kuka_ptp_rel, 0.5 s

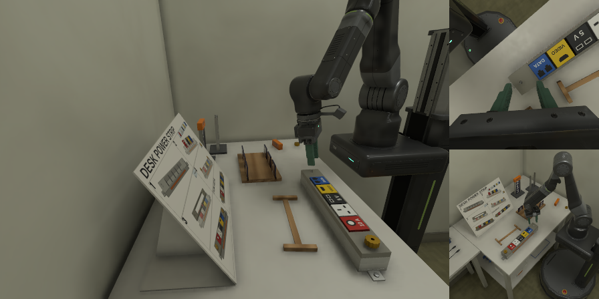R joints -33 34 110 11 43 58, 361 156 107, -16 5 -99, 55 84 -5, 46. Torso joints 489. Base. Camera 651 807 418, -1 -93 -37, -100 3 -6

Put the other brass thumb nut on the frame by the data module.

PTP_REL {A1 20.25, A2 -2.76, A3 8.23, A4 -2.68, A5 -4.25, A6 -49.53}
